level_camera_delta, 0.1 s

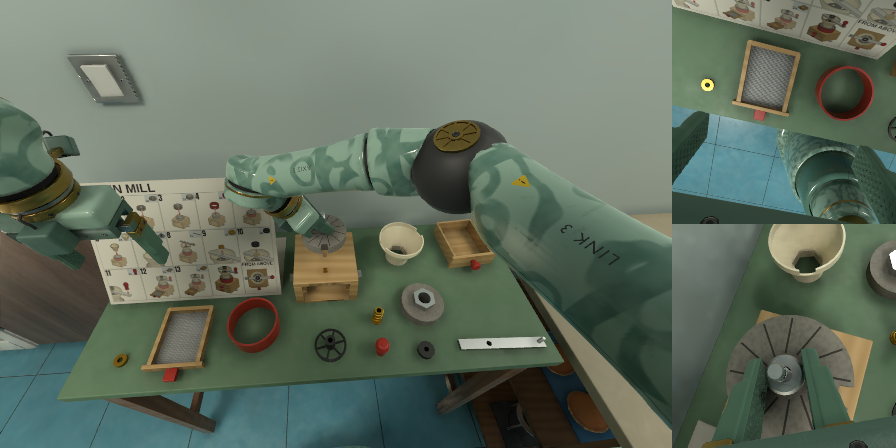R -27 430 399, 49 81 32, 55 0 -84, 28. L -316 320 233, -1 100 9, 100 0 8, 110. Base. Camera 1436, 0 73 68, 100 0 0

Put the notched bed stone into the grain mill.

R500531498500500500472 L500500500 B500500500
